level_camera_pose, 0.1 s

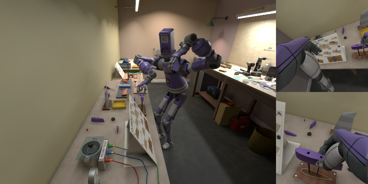R 38 516 1066, 1 91 -42, -100 2 1, 14, tips 15 29 125, 21 58 126, 7 58 126, -10 43 56. L 282 224 942, 0 100 0, 87 0 49, 96, tips 15 12 123, 21 -106 124, 4 -106 125, -13 -107 122. Base. Camera 698, 0 42 91, 100 -1 0
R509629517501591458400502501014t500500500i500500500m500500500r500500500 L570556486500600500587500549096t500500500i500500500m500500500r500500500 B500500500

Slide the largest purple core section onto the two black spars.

R509639517501591458400502501000t504525492i498483493m499492497
